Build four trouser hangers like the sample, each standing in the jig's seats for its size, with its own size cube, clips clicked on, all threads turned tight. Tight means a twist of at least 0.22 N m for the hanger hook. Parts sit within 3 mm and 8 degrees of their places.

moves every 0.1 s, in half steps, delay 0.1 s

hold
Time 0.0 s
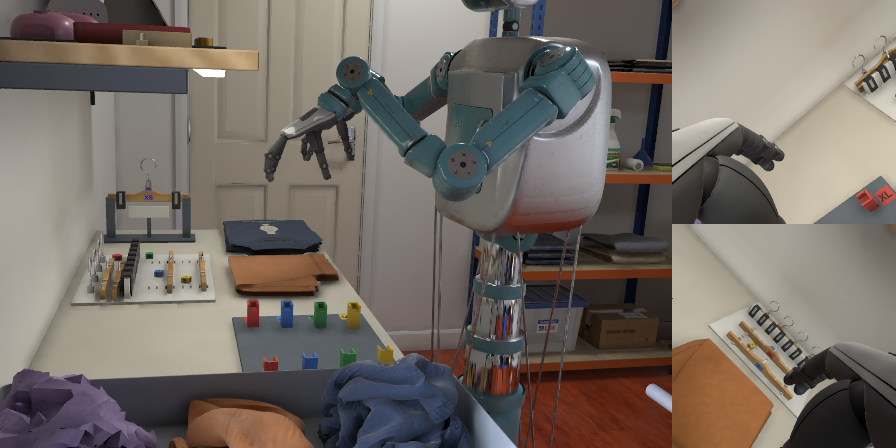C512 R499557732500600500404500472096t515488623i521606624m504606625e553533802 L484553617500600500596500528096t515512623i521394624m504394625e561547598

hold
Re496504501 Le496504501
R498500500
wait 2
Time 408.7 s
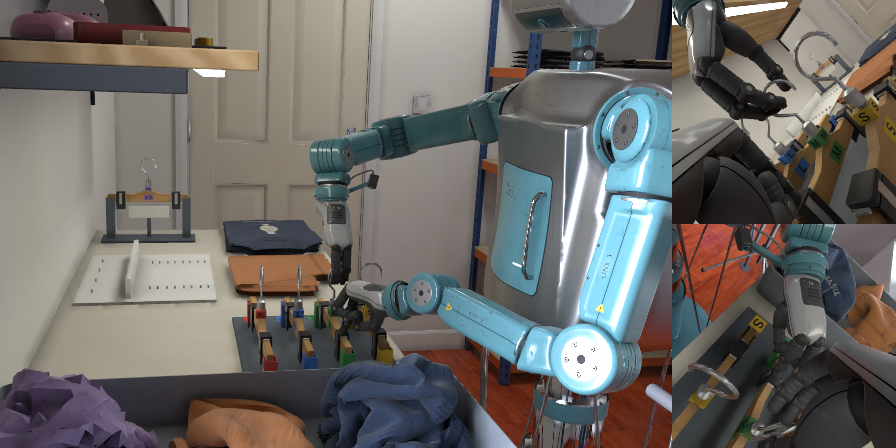C512 R505595587497595530509531405021t514528624i524564625m507563625e535537658 L510615566461586533566551444000t521455580i517450625m506457575e591591481

R492502497500614500500t502500500
R492502499500614500500t502501500
R492502501498616500500t502502500e502508500
R492502501498616500500e493510489
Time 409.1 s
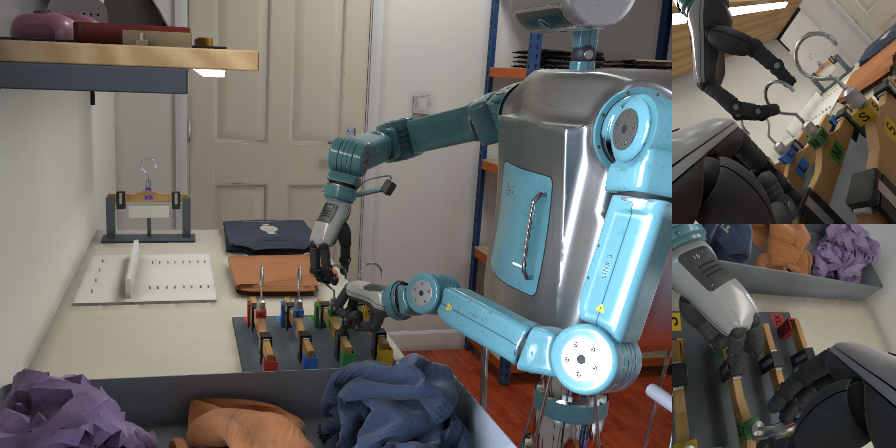C512 R505595587522595521430530435023t514526625i524564625m507565626e538538660 L510615566461586533566551445000t521455580i517449625m506457575e591591481

R492502503500614500500t502503499 Li499498500
R492502503500614500500m499501500
R493502505500616500500t503504499
R495502507500612500500
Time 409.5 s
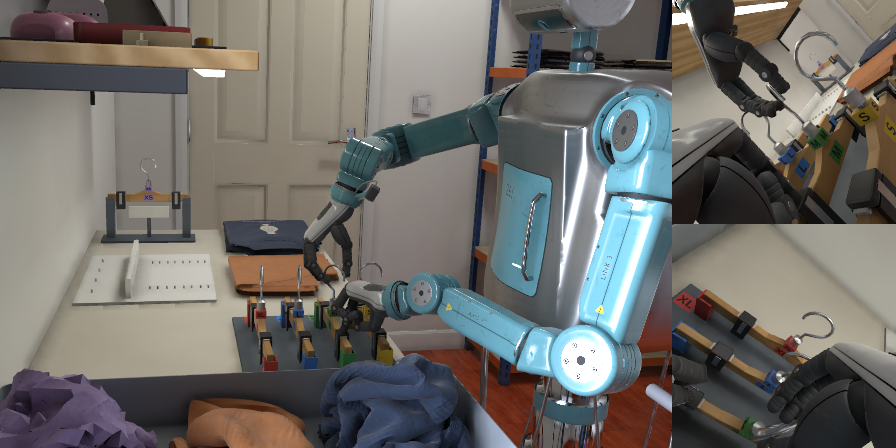C512 R504595586529596498405530506023t514527625i524564625m506566626e536541657 L510615566461586533566551445000t521455580i517449625m506457575e591592481

R497502506500594500500
R497502506502576500500t504504499m500499500e486512471
R499502506502566500500t505505499e481490478
R499502504500560500500m499499500e478476483
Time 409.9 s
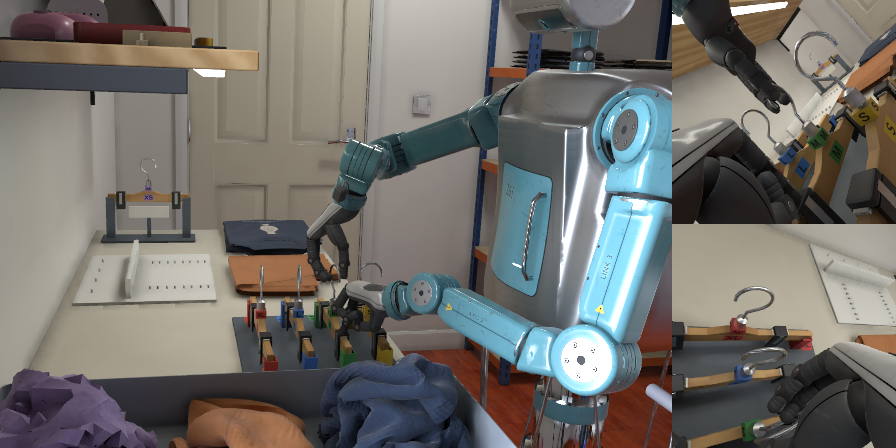C512 R503595586522596481427529562023t512527624i524564625m507566626e533546650 L510615566461586533566551444000t521455580i517449625m506457575e591591481

R499502504500540498500t507506499
Rt508507499m498498499
Rt509507499
Rt510508499m498497499
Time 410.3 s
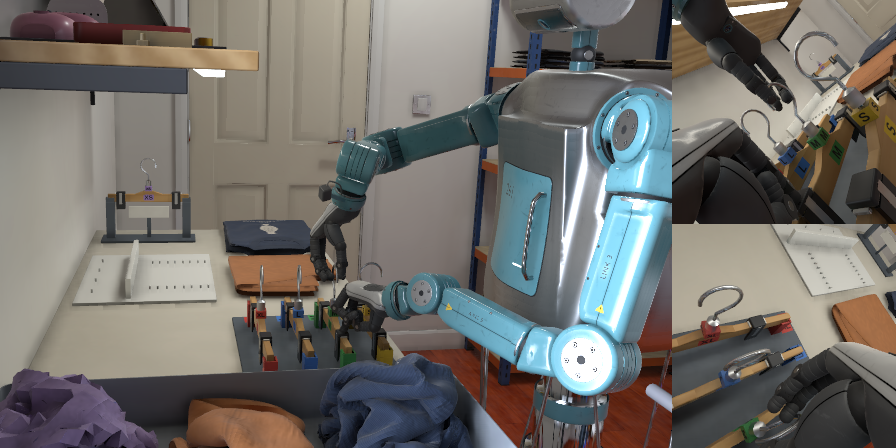C512 R503595586517596476442529576023t511527624i524564625m507566626e530543648 L510615566461586533566551445000t521455580i517449625m506457575e591591481

R498500500500500500500 L498500500500500500500
Rt511509498
Rm499496499
Rt511509498
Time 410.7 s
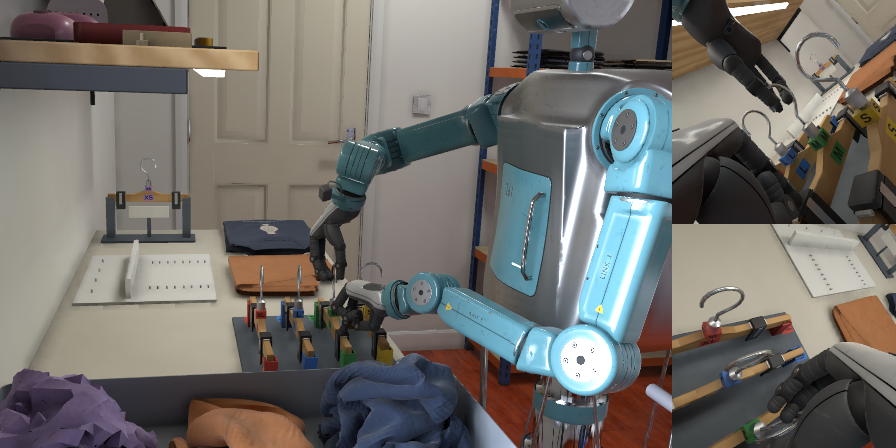C512 R503595586517596476442529576022t513528624i524564625m507566626e530543648 L510615566461586534565551445000t521455580i517450625m506457575e591591481

hold
R500502502500496498500t510504499i500504500m498499499
R501502504500476498500t510503499m498500499
R502500504502454498500t510502499m498501499 Li499496500
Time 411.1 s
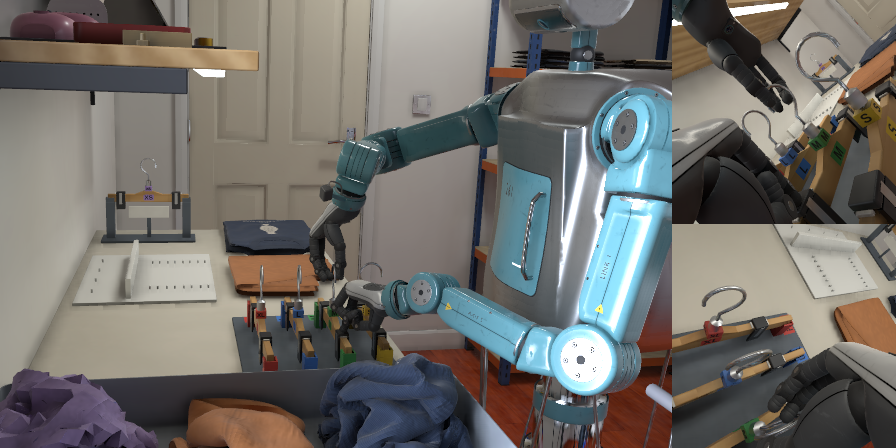C512 R503595586518596477439529574023t515528624i524566625m507566625e530543648 L510615566461586534565551445000t521455580i517450625m506457575e591591481

R502496500502434498500m498502500 Li499496500
R500488498500420500500t506501499m499503500 L502498502
R499474496500408500500t502500499m500504500e512464533 L506476503
R503464496500406500500t495499500i500498500m501500500 L521456505
